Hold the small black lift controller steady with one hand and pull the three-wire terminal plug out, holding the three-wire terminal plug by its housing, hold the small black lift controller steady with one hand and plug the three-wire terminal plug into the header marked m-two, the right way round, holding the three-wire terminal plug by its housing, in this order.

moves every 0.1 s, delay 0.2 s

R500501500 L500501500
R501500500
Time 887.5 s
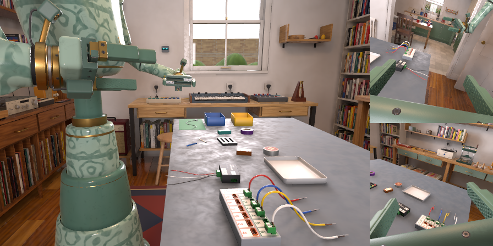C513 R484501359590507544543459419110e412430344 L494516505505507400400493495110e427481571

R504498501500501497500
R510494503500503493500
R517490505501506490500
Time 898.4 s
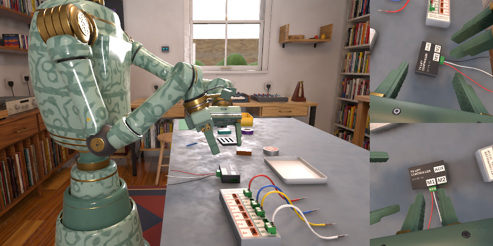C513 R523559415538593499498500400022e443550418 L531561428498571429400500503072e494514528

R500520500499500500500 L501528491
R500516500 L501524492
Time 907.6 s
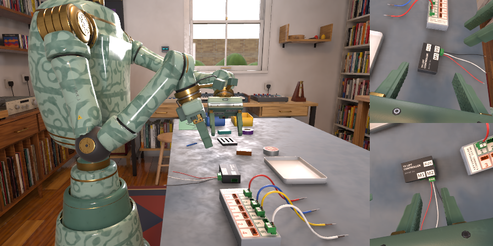C513 R517550409537593498497499400031e443548401 L532551433497570429400499503071e498510535

hold
hold
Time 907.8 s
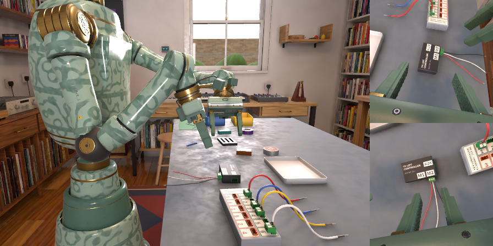C513 R517550409537593498497499400031e443548401 L532551433497570429400499503071e498510535

done
